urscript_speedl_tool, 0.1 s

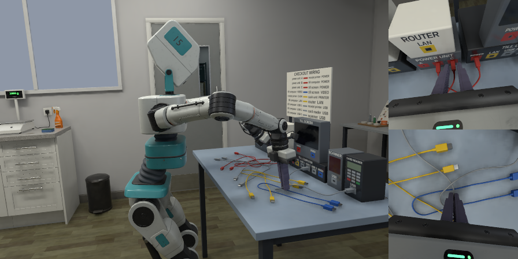R 358 418 1060, 14 99 4, 32 -1 -95, 3. L 464 389 1469, 70 71 12, 17 0 -99, 22. Base. Camera 444, -1 15 99, 100 5 0

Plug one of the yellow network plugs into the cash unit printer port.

speedl(in_tool([0.078, 0.005, -0.166, -0.15, 0.23, -0.35]), a=5) # right
rq_move(255) # right
speedl(in_tool([-0.015, 0.047, -0.182, -0.38, 0.01, 0.38]), a=5) # left
rq_move(211) # left
set_base([0.000, 0.000, 0.00])
